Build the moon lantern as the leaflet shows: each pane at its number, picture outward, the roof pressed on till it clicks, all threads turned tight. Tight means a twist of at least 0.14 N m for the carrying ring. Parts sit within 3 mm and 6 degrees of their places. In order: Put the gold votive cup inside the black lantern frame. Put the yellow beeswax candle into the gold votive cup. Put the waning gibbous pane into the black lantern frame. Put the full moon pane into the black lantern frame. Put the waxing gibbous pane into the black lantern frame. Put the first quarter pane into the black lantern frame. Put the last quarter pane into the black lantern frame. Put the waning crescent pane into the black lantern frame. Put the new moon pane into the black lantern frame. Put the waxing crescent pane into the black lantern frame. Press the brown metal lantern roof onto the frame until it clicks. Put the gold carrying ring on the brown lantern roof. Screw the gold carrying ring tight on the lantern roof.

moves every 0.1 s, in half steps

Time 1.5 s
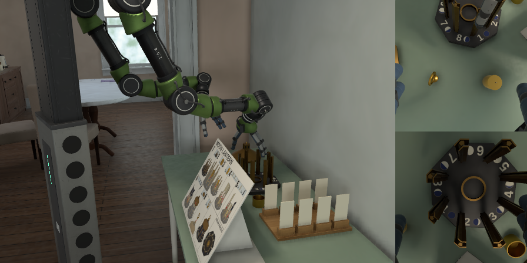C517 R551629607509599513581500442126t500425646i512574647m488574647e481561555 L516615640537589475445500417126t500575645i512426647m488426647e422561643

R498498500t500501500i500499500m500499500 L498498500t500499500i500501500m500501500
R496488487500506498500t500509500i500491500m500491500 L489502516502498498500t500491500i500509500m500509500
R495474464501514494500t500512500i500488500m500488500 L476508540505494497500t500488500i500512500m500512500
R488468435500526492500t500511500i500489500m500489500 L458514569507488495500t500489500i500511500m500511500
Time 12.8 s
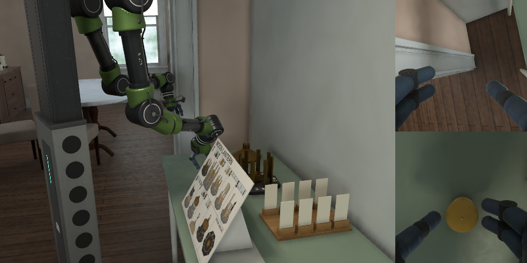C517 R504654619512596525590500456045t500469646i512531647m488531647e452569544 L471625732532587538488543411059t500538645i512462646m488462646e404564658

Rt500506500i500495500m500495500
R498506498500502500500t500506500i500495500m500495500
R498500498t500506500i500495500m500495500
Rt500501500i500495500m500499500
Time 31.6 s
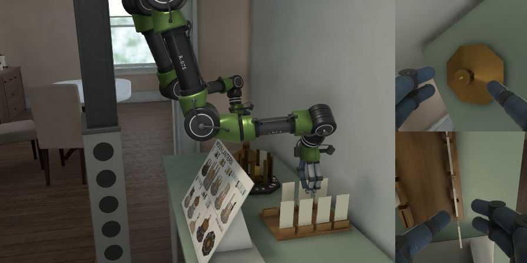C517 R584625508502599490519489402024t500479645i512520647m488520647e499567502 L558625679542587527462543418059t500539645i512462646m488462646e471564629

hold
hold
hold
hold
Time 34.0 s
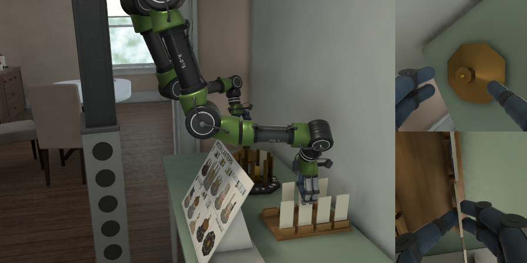C517 R584637508502599489519489402000t500490645i512506646m488506647e501566502 L558625680542587526462543418059t500539645i512462646m488462646e471564629

R498450500t500514493i500490495m500489494
R498428498
R496416502500496498500m500489495
R489412523500478486500
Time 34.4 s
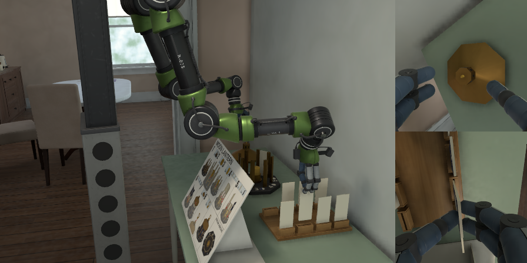C517 R584626508504599489520489403000t500491644i512506646m488505646e499567502 L558625680542587526462543418059t500539645i512462646m488462646e471564629

R481412546503454470500
R473422567503432453500
R470434574502420443500
R468446576501414437500
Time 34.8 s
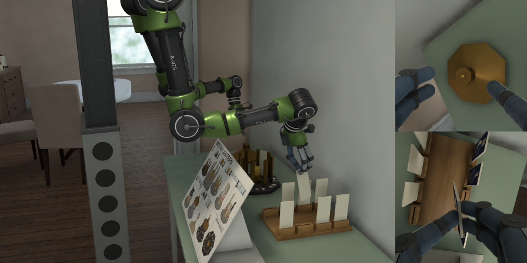C517 R581613519532595497551480416000t500491644i512506646m488505646e488569504 L558625680542587526462543418059t500539645i512462646m488462646e471564629

R470452572498412434500
R472460570496412434500
R473464565494412434500
R477468563491412435500
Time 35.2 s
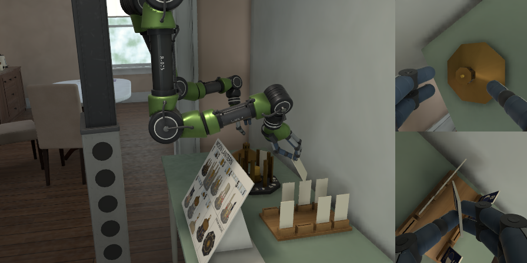C517 R577606531561577519573455449000t500491644i512506646m488505646e473570503 L558625680542587526462543418059t500539645i512462646m488462646e471564629

R479470559488414433500
R481474559484414433500
R483476558480412434500
R485478558476412434500
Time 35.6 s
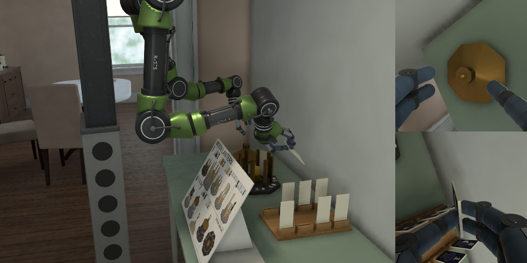C517 R575601542570554547565425491000t500491644i512506646m488505646e463569502 L558625680542587526462543418059t500539645i512462646m488462646e471564629

R488478558475412436500
R490482557471414439500
R492482557467414439500
R495484559461414442500
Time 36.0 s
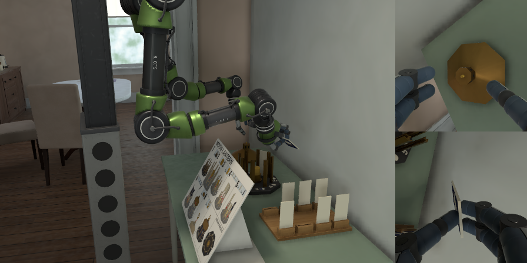C517 R573598552556542571529409530000t500491644i512506646m488505646e462569501 L558625680542587526462543418059t500539645i512462646m488462646e471564629

R497484561457416444500
R499486563454416447500
R501488564452416449500
R504488568448416454500
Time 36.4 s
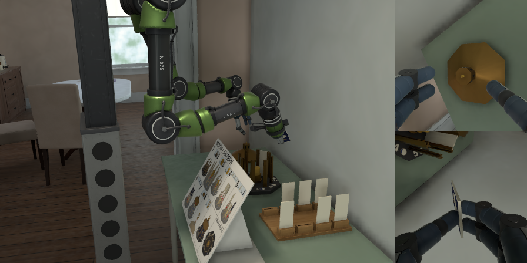C517 R573596563532548582481419555000t500491644i512506646m488505646e469570502 L558625680542587526462543418059t500539645i512462646m488462646e471564629

R506490570445416456500
R506490574441416460500
R507494578439416463500
R508494584438416467500
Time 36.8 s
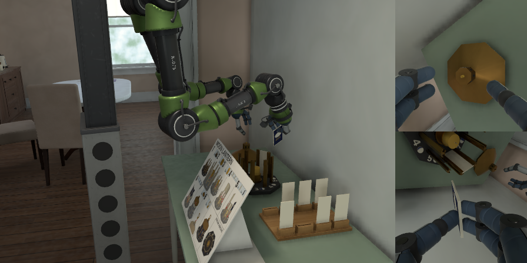C517 R574596576508570571437448558000t500491644i512506646m488505646e482570507 L558625680542587526462543418059t500539645i512462646m488462646e471564629

R508498588436416471500
R509500594433416475500
R507504598433416477500
R508508604431416482500
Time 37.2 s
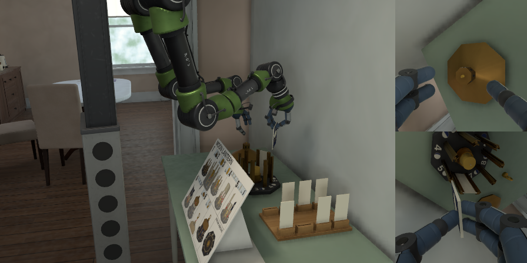C517 R575597591492592539408478533000t500491644i512506646m488505646e497566520 L558625680542587526462543418059t500539645i512462646m488462646e471564629

R506514606434418485500
R503522598443428490500
R501530582455442493500
R500524550471464495500
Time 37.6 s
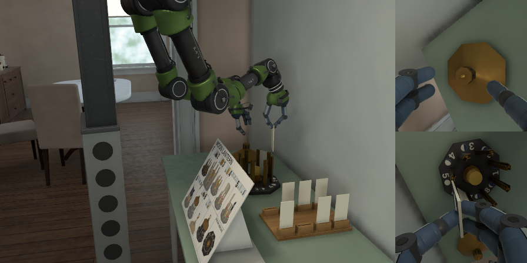C517 R576602606488599503401488499000t500491644i512506646m488505646e507558538 L558626681542587526462543418059t500539645i512462646m488462646e471564629

R499512522486482498500
hold
hold
hold
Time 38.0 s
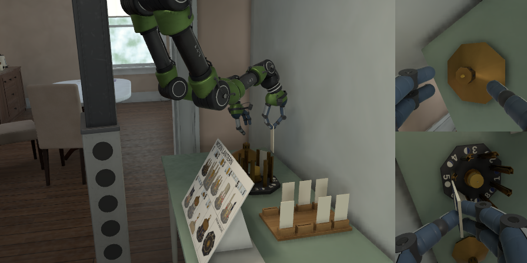C517 R576602607489599499401489495000t500491644i512506646m488505646e508555542 L558625680542587526462543418059t500539645i512462646m488462646e471564629

hold
R498506500502496502500
R496512500503494506500
R496522498501494506500
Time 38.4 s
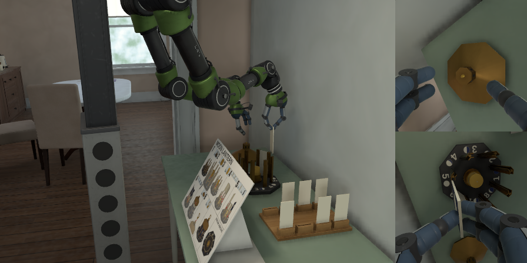C517 R575604608487599499401487493000t500491644i512506646m488505646e508555542 L558625681542587526462543418059t500539645i512462646m488462646e471564629

R498532496
R498546496
R498562496
R498582498
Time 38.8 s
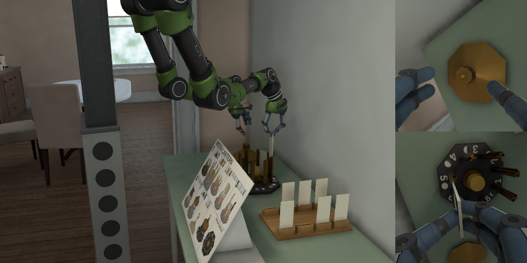C517 R575612608486599499401486492000t500491644i512506646m488505646e509555542 L558625681542587526462543418059t500539645i512462646m488462646e471564629

R498598498
R498606498
R498604496
R498586496
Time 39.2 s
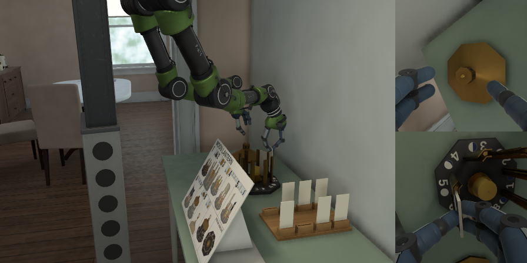C517 R575630608485599498401485492000t500491644i512506646m488505646e510554543 L558625681542587526462543418059t500539645i512462646m488462646e471564629

R498562496
R500534498
R498516498
hold
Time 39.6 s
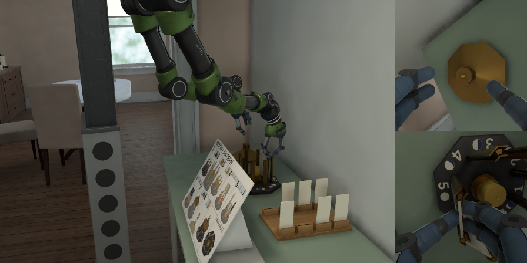C517 R575636608486599499401486492000t500491644i512506646m488505646e511553544 L558625681542587526462543418059t500539645i512462646m488462646e471564629

Rt500512495
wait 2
Rt500506498i500495498m500494498
R498498498t500500499i500499500m500499500
Rt500498500i500501500m500501500
R498492496t500497500i500503500m500503500
R498462496t500497500i500504500m500504500
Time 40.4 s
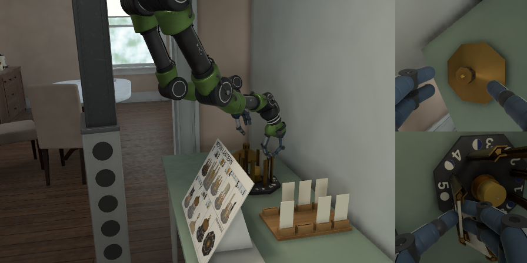C517 R575636608486599499401486492002t500488644i512508646m488507647e511553544 L558625681542587526462543418059t500539645i512462646m488462646e471564629

R503434492500504500500t500492500i500510500m500511500
R518434462500520500500t500491501i500511500m500512500
R538454427498538502500t500494501
R551480398496558502500t500497501
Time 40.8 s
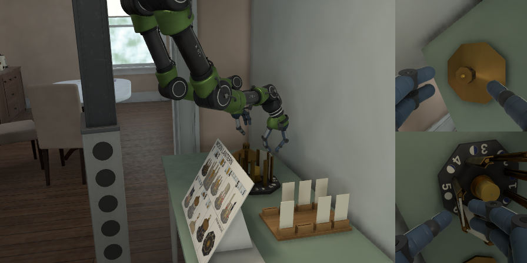C517 R578627603486599500401486501021t500480645i512518646m488518647e510556540 L558625681542587526462543418059t500539645i512462646m488462646e471564629

R557492385498572502500
R559498379500584500500t500499500
R556498377502592498500
R554496377502596496500
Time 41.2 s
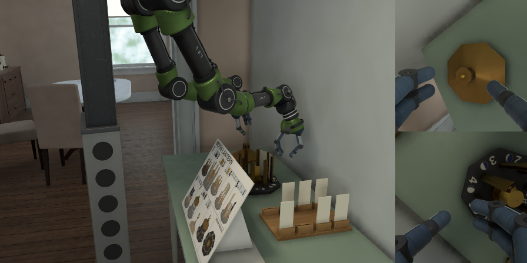C517 R588626584487599507411485544024t500479645i512520646m488520647e513557534 L558625680542587526462543418059t500539645i512462646m488462646e471564629

R552494377503598492500
R555494379503594490500
R557496381503588488500
R563502382501578488500
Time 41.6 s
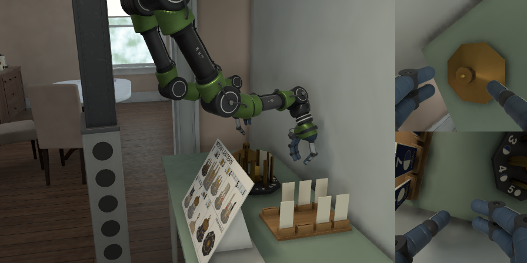C517 R598625565497599514446487583024t500479645i512520646m488520647e516558527 L558625680542587526462543418059t500539645i512462646m488462646e471564629

R564510390501568488500
R558522407501550488500
R546528428499534490500
R527522457499518494500
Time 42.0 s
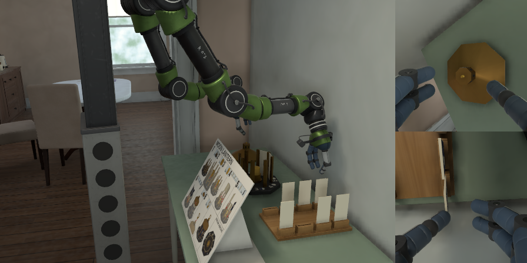C517 R608628549508599514475489596024t500479645i512520646m488520647e521556524 L558625680542587526462543418059t500539645i512462646m488462646e471564629

R512512479
R503502492500504498500
hold
R498498498
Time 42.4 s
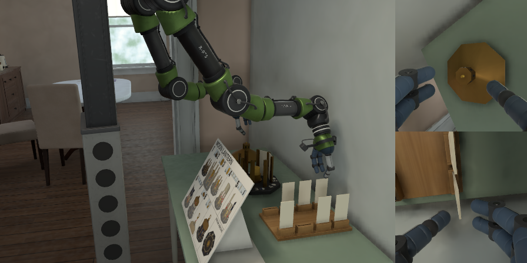C517 R610630546510599513479489597024t500479645i512520646m488520647e522555523 L558625680542587526462543418059t500539645i512462646m488462646e471564629

hold
R498508500t500505500i500496500m500495500
R496522500
R496536498i500496500m500495500
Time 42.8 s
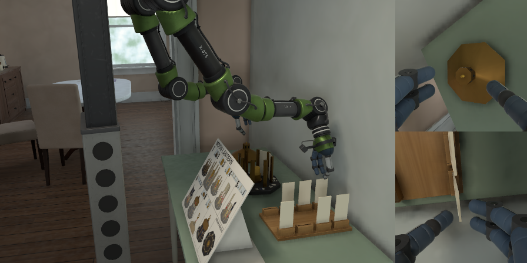C517 R610632546510599513479489597017t500483645i512517646m488516647e522555523 L558625680542587526462543418059t500539645i512462646m488462646e471564629

R496542498t500505500i500496500m500495500
R498536498t500505500i500496500m500495500
R498522498t500505500i500496500m500495500
Rt500505500i500496500m500494500
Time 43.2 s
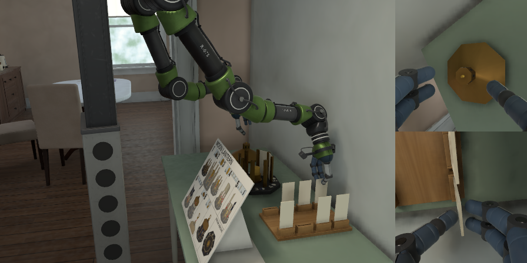C517 R610638546510599513479489597007t500488645i512513646m488511647e524554524 L558625680542587526462543418059t500539645i512462646m488462646e471564629

Rt500505500i500496500m500494500
Rt500505500i500496500m500494500
Rt500501500i500496500m500499499
Rt500499500i500495500m500499499
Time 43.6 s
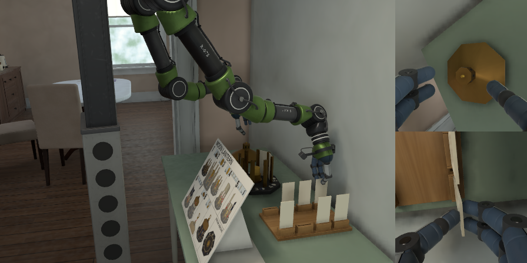C517 R610638546510599513479489597001t500491646i512509647m488508647e524554524 L558625680542587526462543418059t500539645i512462646m488462646e471564629

Rt500502499i500500499m500497499
R500486498t500508497i500497499m500493498
R498462498t500514494i500494497m500489496
R498438498t500516492i500489495m500487494
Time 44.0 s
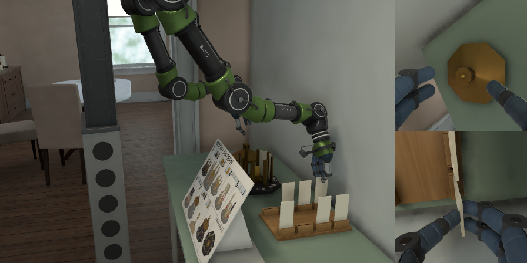C517 R610635546510599513479489597000t500492645i512508646m488507647e524554524 L558625680542587526462543418059t500539645i512462646m488462646e471564629

R498420498m500486494
R485424514503514494500
R468440540510540479500
R451462564518564466500
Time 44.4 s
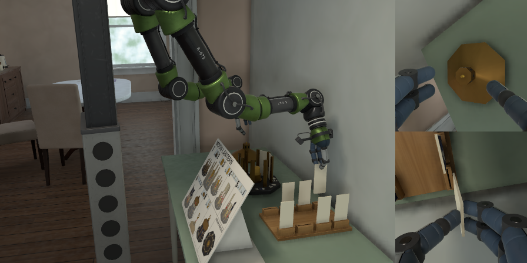C517 R607623550518597514491487599000t500493645i512508646m488507647e519557523 L558625680542587526462543418059t500539645i512462646m488462646e471564629

R446474577530582460500
R449478578538590463500
R454478574545594471500
R458476569550598480500
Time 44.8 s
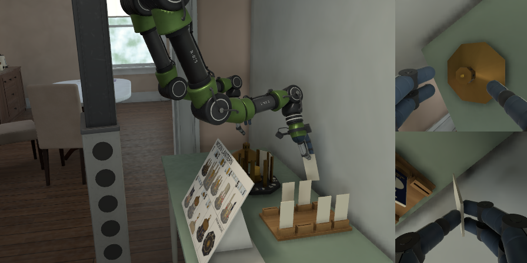C517 R600619563546587517535465587000t500493645i512508646m488507647e507562523 L558625681542587526462543418059t500539645i512462646m488462646e471564629

R459474565553600488500
R459470563552602496500
R456468559549602506500
R454464560546602515500
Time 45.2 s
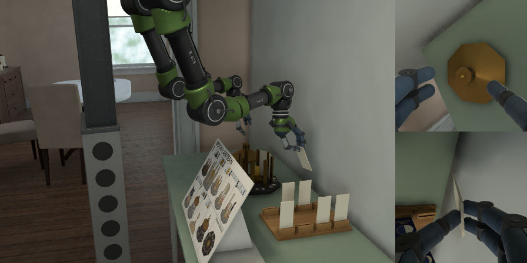C517 R593614574557582511572444541000t500493645i512508646m488507647e504563524 L558625680542587526462543418059t500539645i512462646m488462646e471564629

R452460558543602523500
R447458560538600532500
R443456561533598541500
R439454563524596550500
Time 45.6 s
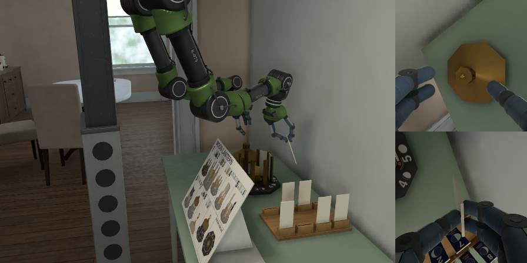C517 R584608584544590499588457482000t500493645i512508646m488507647e507561528 L558625680542587526462543418059t500539645i512462646m488462646e471564629

R435456568515592559500
R437462566505584560500
R444476559492572557500
R457488543489552544500
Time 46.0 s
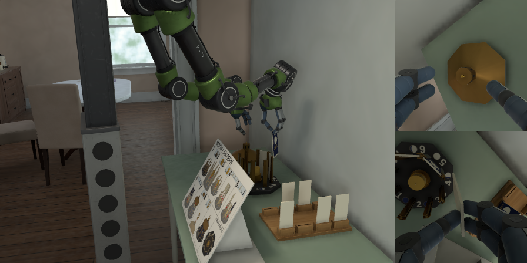C517 R574603594510599487580484442000t500493645i512508646m488507647e514556535 L558625681542587526462543418059t500539645i512462646m488462646e471564629

R475494525491530527500
hold
hold
hold
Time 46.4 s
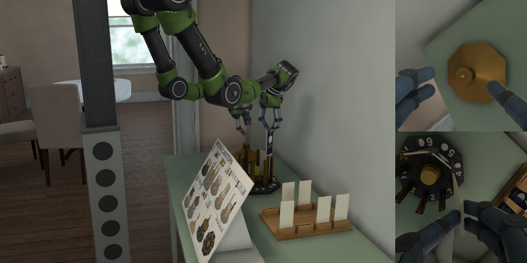C517 R571603596500599483575489435000t500493645i512508646m488507647e518552539 L558625681542587526462543418059t500539645i512462646m488462646e471564629

hold
Rt500513494i500489495
hold
hold
R500500496
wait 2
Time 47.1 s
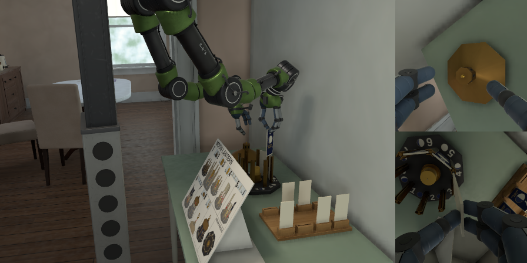C517 R571603596500599483575489435000t500493645i512508646m488507647e518552539 L558625681542587526462543418059t500539645i512462646m488462646e471564629

R498504496498496500500
R498510496496492500500
R498520498496492498500
R500532498
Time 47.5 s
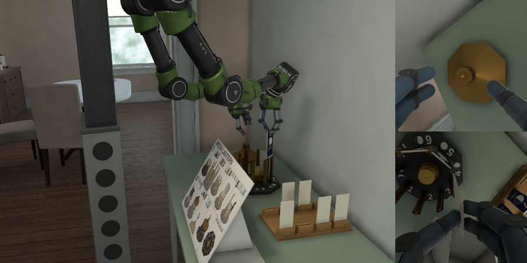C517 R571605596501598482577488438000t500493645i512508646m488507647e518552539 L558625681542587526462543418059t500539645i512462646m488462646e471564629

R498548496
R498562496
R498582496
R498598496
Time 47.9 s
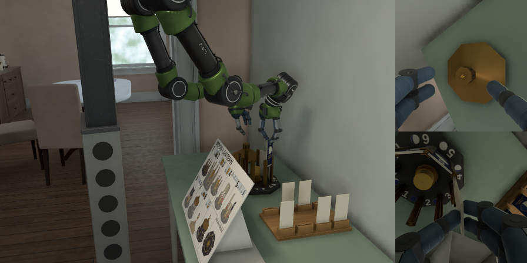C517 R571616596501598481578487438000t500493645i512508646m488507647e518552540 L558625681542587526462543418059t500539645i512462646m488462646e471564629

R500606496
R498602496
R498584498
R498562498
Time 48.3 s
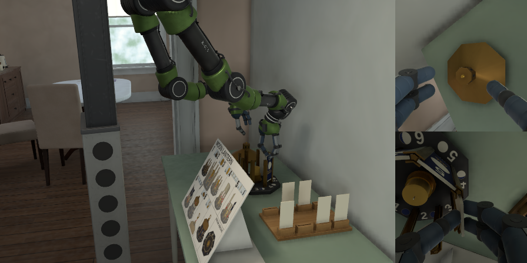C517 R571633596501598481578487438000t500493645i512508646m488507647e521549542 L558625681542587526462543418059t500539645i512462646m488462646e471564629

R498536496
hold
R498504496
hold
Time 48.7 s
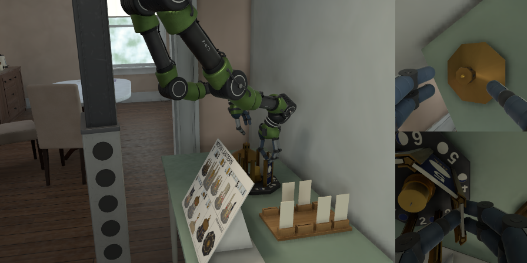C517 R571636596502598481578487438000t500493645i512508646m488507647e522547543 L558625681542587526462543418059t500539645i512462646m488462646e471564629

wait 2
R498500496t500507497i500494497m500493497
R498498496t500499500i500499500m500499500
Rt500498500i500501500m500501500
R498492496t500497500i500503500m500503500
R498462496t500497500i500504500m500504500
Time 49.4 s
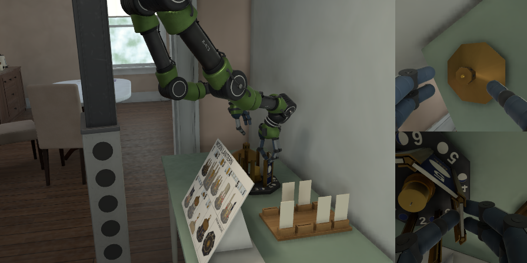C517 R571636596501598481578487438003t500490645i512510646m488509647e522548543 L558625681542587526462543418059t500539645i512462646m488462646e471564629

R497432492500494498500t500492500i500508500m500510500
R498430464501472488500t500490500i500509500m500511499
R496448428503444475500
R494472396504422467500t500495500
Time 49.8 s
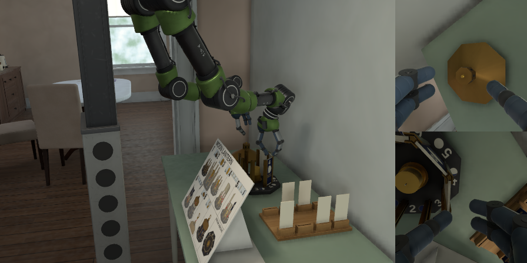C517 R572626590513598484586481453021t500480645i512519646m488519646e515554537 L558626681542587526462543418059t500539645i512462646m488462646e471564629

R492486378504410463500m500502500
R492494374500408464500
R494498376498408466500
R494500380495410470500
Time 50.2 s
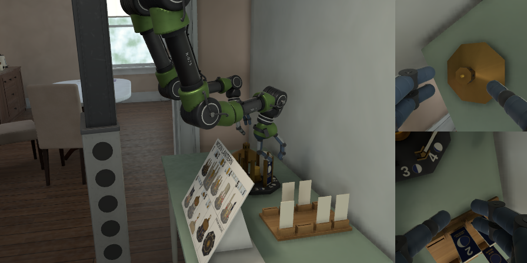C517 R572625570537593500593463501024t500479645i512520646m488520646e499565521 L558625680542587526462543418059t500539645i512462646m488462646e471564629

R495502382491412473500
R493504384485416478500
R491504384482416480500
R491504384478416484500
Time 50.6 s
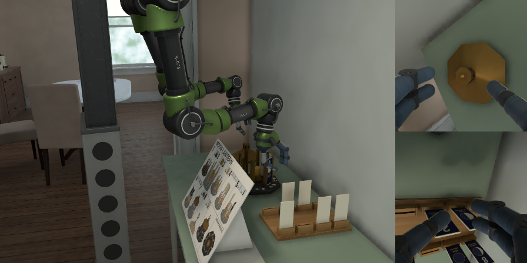C517 R571625552546588514576453546024t500479645i512520646m488520646e486569510 L558625680542587526462543418059t500539645i512462646m488462646e471564629

R491502384475416489500
R491502384469418495500
R491504384466418500500
R491504382462418504500
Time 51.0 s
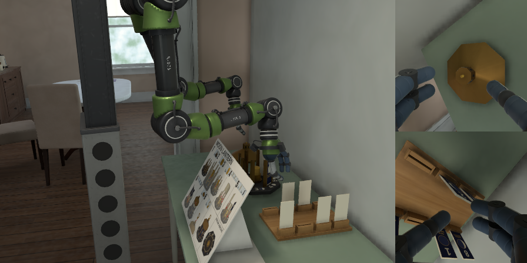C517 R570626533539589521544462581024t500479645i512520646m488520646e476570504 L558625680542587526462543418059t500539645i512462646m488462646e471564629

R490506380460418507500
R490506378461416509500
R488508379463416510500
R488514391471424507500
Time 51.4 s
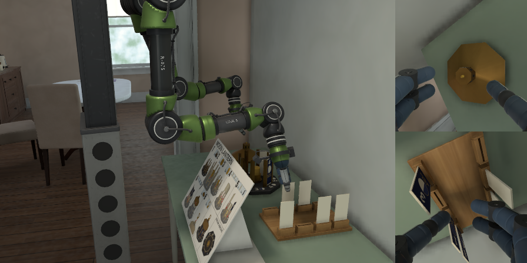C517 R569627514525595518501481598024t500479645i512520646m488520646e471570502 L558625680542587526462543418059t500539645i512462646m488462646e471564629

R488518409478438502500
R491516441486460500500
R494508468492478499500
hold
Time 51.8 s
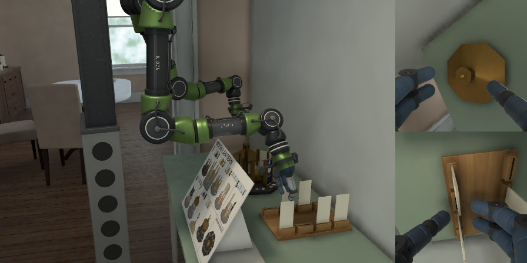C517 R567629504521597516478488597024t500479645i512520646m488520646e466569503 L558625680542587526462543418059t500539645i512462646m488462646e471564629

hold
R500500498
hold
R498510500t500505500i500496500m500495500
R498526502500502498500
